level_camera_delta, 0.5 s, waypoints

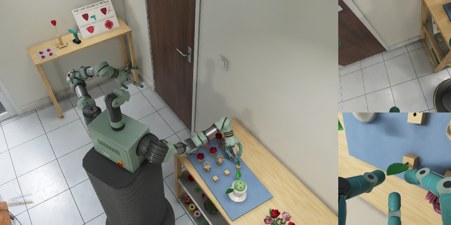R 375 1585 1046, 32 81 -50, 4 51 86, 30, tips 0 -23 146, 20 11 146, -20 11 147. L -261 1216 1380, 63 69 36, 60 -13 -79, 142, tips 0 82 147, 71 -41 147, -71 -41 147. Base. Camera 1708, -3 74 67, 100 4 0

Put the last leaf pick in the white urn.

R511528484506505496501t500500500i500500500m500500500 L500500500500500500500 B500500500
